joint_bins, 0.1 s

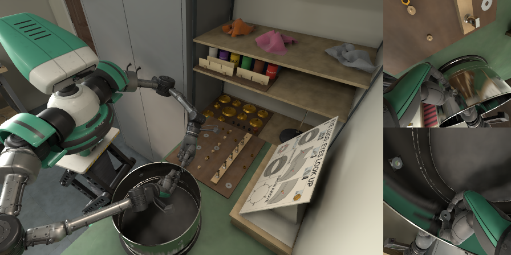R joints 89 60 -104 112 124 -32 125, 453 -37 116, 18 98 0, 1 0 -100, 12, tips 17 28 107, 18 64 108, 6 45 63, -10 43 56, -22 42 51. L joints 59 47 -64 98 111 -62 120, 462 14 117, -8 -100 -3, -1 -3 100, 0, tips 16 -39 124, 16 -54 125, 6 -45 63, -10 -43 56, -22 -42 51. Torso joints 344. Base. Camera 668 -486 833, -24 70 -68, 95 32 0

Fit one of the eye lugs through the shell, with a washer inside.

128 128 128 129 127 129 129 0 128 128 128 128 128 128 128 128 128 128 128 128 128 128 128 128 128 128 128 128 128 128 0 128 128 128 128 128 128 128 128 128 128 128 128 128 128 128 128 128 128 128
